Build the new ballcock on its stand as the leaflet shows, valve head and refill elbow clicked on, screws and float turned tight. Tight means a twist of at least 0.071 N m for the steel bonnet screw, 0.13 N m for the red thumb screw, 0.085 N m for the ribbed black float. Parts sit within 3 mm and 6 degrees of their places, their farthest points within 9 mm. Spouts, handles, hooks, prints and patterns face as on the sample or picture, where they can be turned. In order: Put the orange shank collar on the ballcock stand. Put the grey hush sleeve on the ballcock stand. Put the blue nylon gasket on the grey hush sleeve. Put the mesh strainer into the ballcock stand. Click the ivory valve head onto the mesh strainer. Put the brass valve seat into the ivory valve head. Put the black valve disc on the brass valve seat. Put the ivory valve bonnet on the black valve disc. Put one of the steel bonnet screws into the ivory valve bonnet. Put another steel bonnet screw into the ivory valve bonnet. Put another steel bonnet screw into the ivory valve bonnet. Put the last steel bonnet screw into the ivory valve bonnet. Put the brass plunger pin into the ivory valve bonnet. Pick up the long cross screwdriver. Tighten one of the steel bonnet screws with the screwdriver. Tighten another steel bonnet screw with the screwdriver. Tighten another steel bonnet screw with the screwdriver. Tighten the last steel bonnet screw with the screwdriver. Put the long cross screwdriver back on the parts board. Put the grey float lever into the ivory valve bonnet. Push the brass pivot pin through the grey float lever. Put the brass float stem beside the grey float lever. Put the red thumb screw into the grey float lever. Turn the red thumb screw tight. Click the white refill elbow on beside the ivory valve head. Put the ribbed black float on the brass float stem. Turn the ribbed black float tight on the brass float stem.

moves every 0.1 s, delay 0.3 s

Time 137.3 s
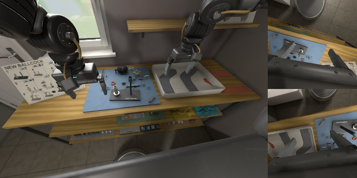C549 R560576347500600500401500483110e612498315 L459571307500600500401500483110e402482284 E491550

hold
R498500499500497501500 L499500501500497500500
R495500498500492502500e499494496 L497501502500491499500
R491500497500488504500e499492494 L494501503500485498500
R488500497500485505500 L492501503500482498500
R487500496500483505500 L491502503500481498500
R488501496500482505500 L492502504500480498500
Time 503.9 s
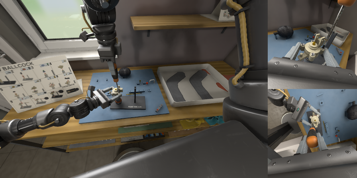C549 R480563335501600500507500600028e541479316 L477607342570522568570500429072e369589270 E484550

R500500500500494500500
hold
hold
hold
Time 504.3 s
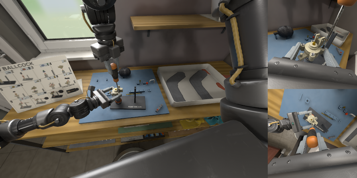C549 R480563335501600500568499573028e541483321 L477607342570522568570500429072e369589270 E484550

hold
R500500500500515500500
R500500500500530500500
R500500500501538500500
R500501500501536500500
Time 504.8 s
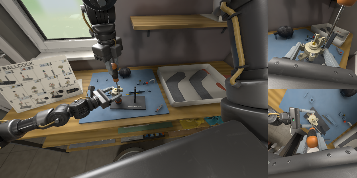C549 R480563335501600500548499588028e541482320 L477607342570522569570500429072e369589270 E484550

R500501500500524500500
R500501500500510500500
hold
hold
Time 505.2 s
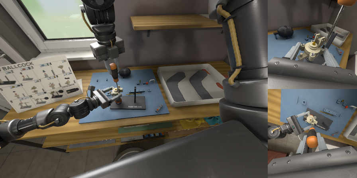C549 R480563335501600501582499557028e541485322 L477607342570522568570500429072e369589270 E484550

R500500500500496500500e501497498 L500500500500500500515
R500500500500492500500e501496497
R500497500
R500492500
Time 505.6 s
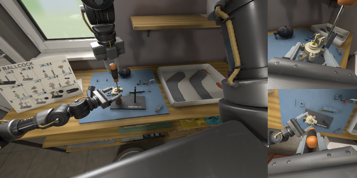C549 R480563335501600500587499550028e541485323 L477607342570522568570500429072e369589270 E484550

R500483500e501488487
R500478500e500483481
R500483499e500487485
Re500495494
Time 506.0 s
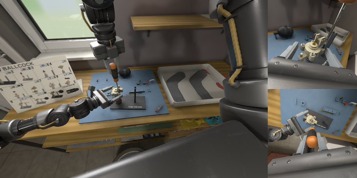C549 R480562335501600500583499555028e541484321 L477607342570522568570500429087e369589270 E484550

hold
hold
hold
L494497493
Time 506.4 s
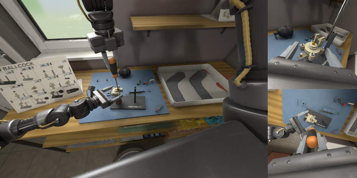C549 R480556335501600501583499556028e541479316 L477607342570522568570500429087e369589270 E484550

L487495486
L481494481
L480493481499500500500
L481489485495499498500
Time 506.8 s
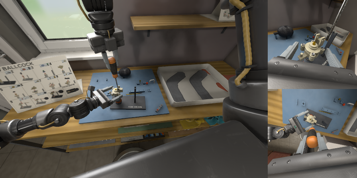C549 R480556335501600501583499556028e541479316 L475606340570522568570500429087e366588267 E484550

L484485490490497496500
L487482495485496494500
R501498500 L489480498483496493500
R500488500 L490479500483496493500
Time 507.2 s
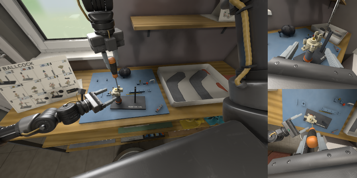C549 R480556335501600501583499556028e541479316 L468603334569523568571497429087e361584261 E484550

R499478500500500501500 L490480499483495493500
R495482500504502504500 L490480498482494494500e495460506
R492494500508505507500 L489480498482494494500e496458504
R489505501511507511500 L489480499483493494500
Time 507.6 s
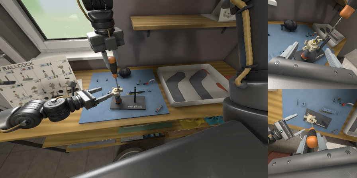C549 R480554335501600501583499556028e541478315 L463595332568531566573476436087e356571261 E484550

R487509502512508513500 L490481500483493494500
R486511501512508514500 L490480500483493494500
R485511500512508514500 L489479499483493494500
R486511500512508514500 L489480498483492495500
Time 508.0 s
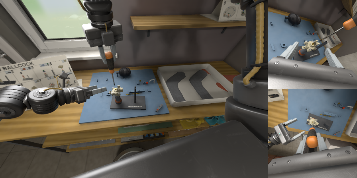C549 R476551336490599513587502549028e546478316 L458586332565542563575453454087e354552262 E484550

R486511500511508514500 L489480498483491495500
R486511501510508515500e497502503 L490480498484491495500
R486511501511507515500e493502501 L490479499484491495500
R487510500511507515500e489503500 L489479499484491495500
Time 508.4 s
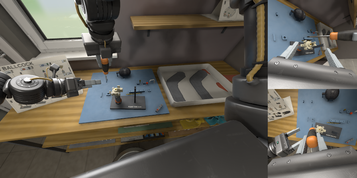C549 R471555336476592529591511541028e549479319 L454579331563550559574439472087e354542262 E484550

R486510499510506516500e485505500 L489480498484490495500
R486509500510506516500 L489480498484490496500
R487510501510506516500 L490480499484490496500
R487510500509506517500 L490480499484489496500
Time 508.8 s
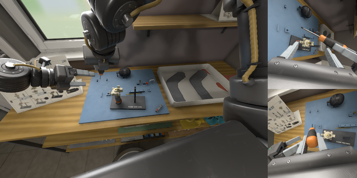C549 R465560336461580546591525534028e546481320 L449570331560559554571430497087e355532260 E484550

R487509500509505517500 L489480499485489497500
R487509500509505517500 L489479498486489497500e507478497
R488508499509505516500 L489479498486488497500e507478497
R490507498507503514500 L489479498485487497500
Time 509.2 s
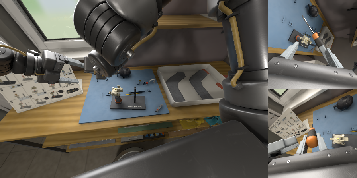C549 R459565336447560561585544530028e533484318 L444561330556568548564428527087e357521258 E484550

R492504499506502511500e465513485 L489480498485488497500
R496503500503501507500e479513495 L491482500486488498500
Re489510501 L496489503487488499500
Re496504502 L508509510492492499500
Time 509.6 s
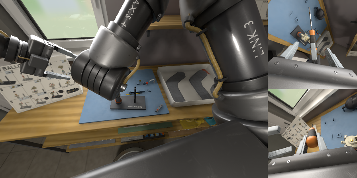C549 R454568336441542569576556531028e519487312 L440554329552574543555433549087e359515258 E484550

R500500500501500501500e497504501 L519529515
L521536516499500500500
R499500501 L516530514
L510517508
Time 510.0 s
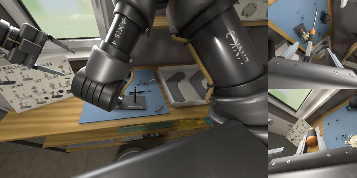C549 R453569336439537570573560532028e513491311 L440552331548580537544442568087e364511264 E484550

R501499499
hold
hold
hold
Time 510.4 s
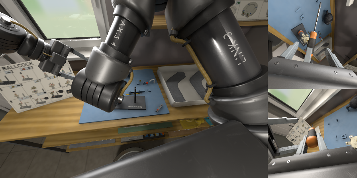C549 R453569336439536570573561533028e513491311 L446562336548580537544442568087e366515269 E484550

hold
hold
hold
hold
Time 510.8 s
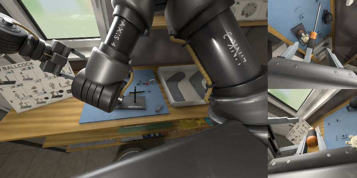C549 R453569336439536570573560533028e513491311 L446562336548580537544442568087e366515270 E484550

L500500500
L502505502500500500460
L506513505500499501460
L509518508501499501460
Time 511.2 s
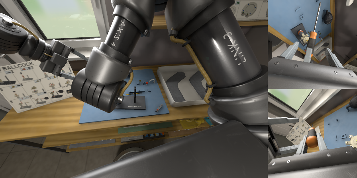C549 R453569336439536570573561533028e513491311 L446562336548580537544442568087e366515270 E484550

L511518509501500500469
L510517507
L508512505500500500500
L505508503
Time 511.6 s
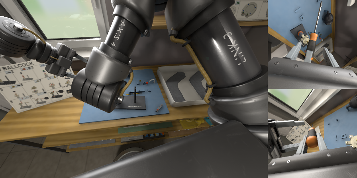C549 R453569336439536570573560533028e513491311 L448566338547580538544442568063e368516272 E484550

hold
hold
L500500500
hold
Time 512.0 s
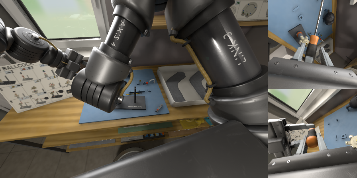C549 R453569336439536570573561533028e513491311 L451572340547580538544442568046e369520277 E484550

L500500500500500500460
L500500500500500500460
L500500500500500500460
L500499500500500500467
hold
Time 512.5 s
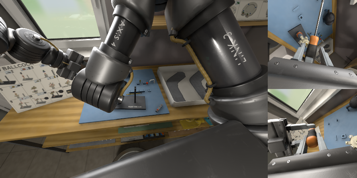C549 R453569336439536570573560533028e513491311 L451572340547580538544442568033e369520277 E484550

hold
R500500500500500500514
hold
hold
hold
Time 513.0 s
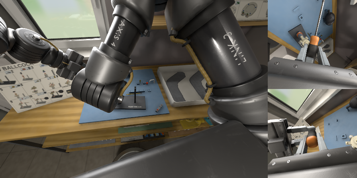C549 R453569336439536570573561533034e513491311 L451572340547580538545442568032e369520277 E484550

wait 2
L494504507e499500499
L487508516
L481510522
R500500500 L479513525500500501500
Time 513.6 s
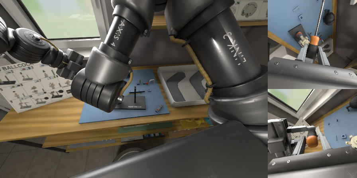C549 R453569336439536570573561533042e513491311 L451572341547580538544442568032e369520277 E484550

L482519526501503505500
R502500500499500500500 L488525527502506509500
R509501501495501502500e513493505 L492530527503509513500
R517502503489502503500e526488510 L494532528503511515500
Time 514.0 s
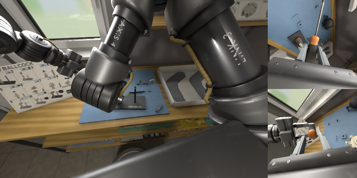C549 R453569336439536570573560533042e513491311 L443579351546581537547443567032e370523279 E484550

R523502504485502505500e542490522 L495533528502512515500
R527503505483502506500e554497533 L495533528502512515500
R529504506481503506500 L495534528501512515500
R528503506480503505500 L495532528501512515500
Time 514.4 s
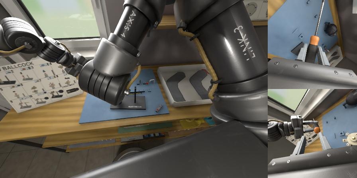C549 R457569337439541568571565525042e518489313 L439590361536587534564450559032e376525286 E484550

R528503505481504505500 L494532528501513515500
R528503504481504504500 L493533528500513515500
R527503503481504504500 L494532527499513515500
R527503504481505504500 L494533527499513515500
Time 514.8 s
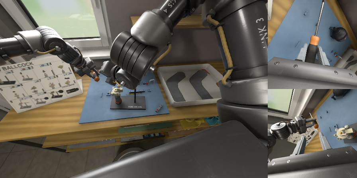C549 R470571339438554557566576500042e548491329 L436606374522593529584467543032e393528300 E484550

R528503505481505504500 L494533528499513514500
R528503505481505503500 L494533527498513513500
R528503504481506503500 L494534524498511512500
R528503503481506502500 L496536519499509510500
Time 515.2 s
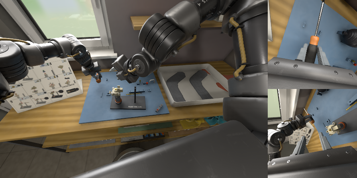C549 R481572341438564545560576475042e572498336 L433620385507597523595486526032e413535310 E484550

R528502504481506502500 L498531510500505506500
R527502504481507501500 L500524504500502502500
R527502503481507501500 L499514501
R527502503482507501500
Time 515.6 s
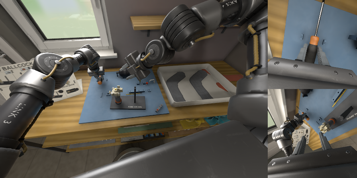C549 R493573343439573531555567450042e593505336 L432633393497598520599500514032e434552315 E484550

R528502504482507500500
R528502504481507499500
R528502504481508499500
R527502504482508499500
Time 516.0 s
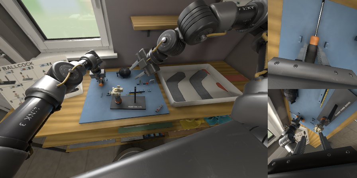C549 R505574345440579517548552429042e607512332 L432637393497598520599500514032e436556315 E484550

R527502504482508498500
R528502503482508498500
R528501503482507497500
R527501504483507497500e510503493
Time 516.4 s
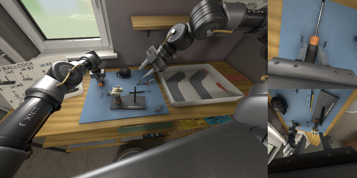C549 R515575346442582504541533415042e615515330 L432637393497598520599500514032e436556315 E484550

R523500503485507497500e507500494
R518501502488505497500
R510501501493503498500
hold
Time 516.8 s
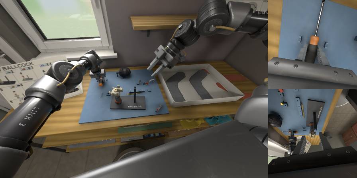C549 R527575348445583488530506405042e622518326 L432637393497598520599500514032e436556315 E484550

R500500500500500500500
R499499499
hold
hold
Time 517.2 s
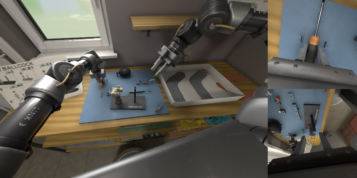C549 R530576348446583484528499404042e622519326 L432637393497598520599500514032e436556315 E484550

hold
L500501500
L500503499
L500504499
L500504500
hold
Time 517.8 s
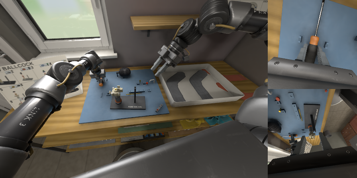C549 R530575348446583484528500404042e622519326 L432638393497598520599500514032e436556315 E484550

L500500500
hold
hold
hold
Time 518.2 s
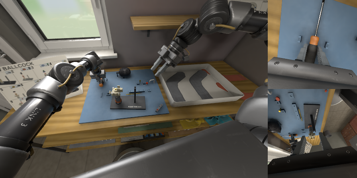C549 R530575348446583484528500404042e622519326 L432638393497598520599500514032e437557315 E484550

hold
hold
L500500500500500500514
hold
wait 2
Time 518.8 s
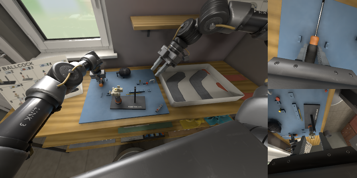C549 R530575348446583484528500404042e622519326 L432638393497598520599500514032e436557315 E484550

hold
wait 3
R504510496503497497483 L500492499
R508522492505494494500 L500484497
R511532489507492491500 L500477496
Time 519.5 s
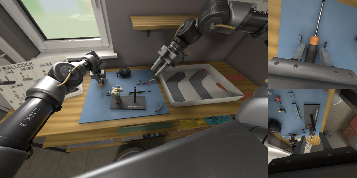C549 R530575348446583484528500404042e622519326 L432638393497598520599500514046e436557315 E484550

R513537487509490490500 L501477494
R514539487509489489500 L500475490500495497500
R515539487508489488500e491501508 L499473484500490494500e463474494
R515538487508489488500e488500509 L497472480499486491500
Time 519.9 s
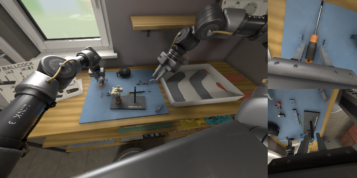C549 R533585345455588486537504407025e621520327 L432632392497598521599500514046e433551315 E484550

R514538486508488488500e486504512 L497474478499484490500
R514538486507488488500e483506515 L498475478499483490500
R515538487506489488500e480507516 L499475478498483490500
R516538487505488488500e477508517 L498476477497483490500e466484484
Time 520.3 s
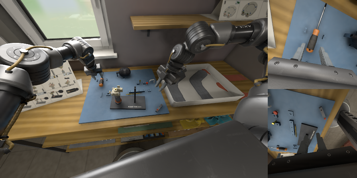C549 R539601340472596492552508415025e618520330 L431621385503598520596491528046e419540312 E484550

R514537487505488489500e475510517 L498477476497483490500
R512532489504490490500e475513517 L498478476496483490500
R510526491503492491500e477512515 L498478476496483490500
R506515494502495495500 L498478475496484490500
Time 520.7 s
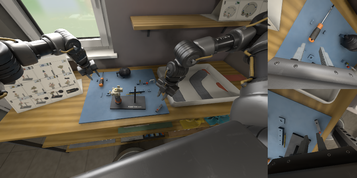C549 R545617334490599496567504426025e610524336 L431611376511597520584480551046e403533306 E484550

R503505497501498498500 L497479475496484490500
L497479474495484490500
R500499500 L498480473495484490500e475494480
L497481473494484490500e476491478
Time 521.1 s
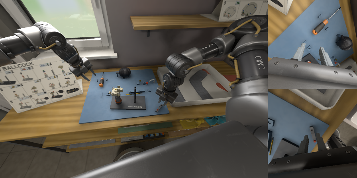C549 R549627331500600500574500433025e602528341 L430601366520596520566472570046e391529299 E484550

L497481473494484490500e476490476
L497483472494484490500e477493476
L497484471493484490500
L497484470492484490500
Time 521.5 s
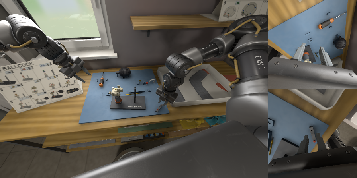C549 R549626331500600500574500433025e601528342 L429592354530594519540470586046e377526288 E484550

L497485470492485491500
L497486470492485491500
L497487470492485491500
L496487469492485490500
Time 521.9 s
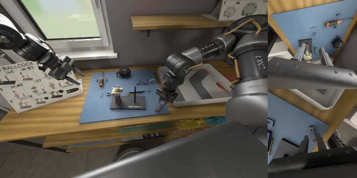C549 R549626331500600500574500433025e601528342 L428586344537591518518474595046e370525280 E484550

L496488469492485490500
L496488469491486491500
L497489470491486491500
L498490474492488492500
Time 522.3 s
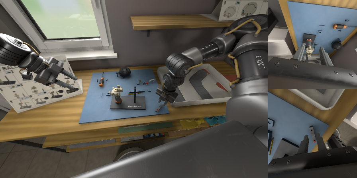C549 R549626331500600500574500433025e601528342 L426580331545587517494483598046e361528270 E484550

R500500500 L498493480493491494500
L499496489496495496500
hold
hold
